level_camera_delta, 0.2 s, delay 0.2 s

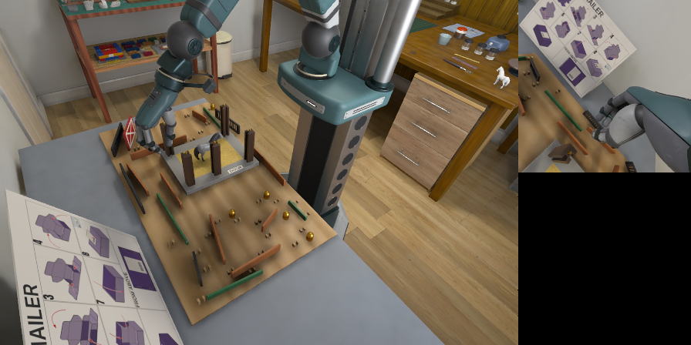R -200 467 551, 5 100 5, -73 7 -68, 14, tips 15 32 125, 24 61 125, 6 61 126. Base. Camera 653, 4 70 71, 100 -6 0

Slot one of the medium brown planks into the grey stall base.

R499530500500501500501t500500500i500501500m500500500 B500500500
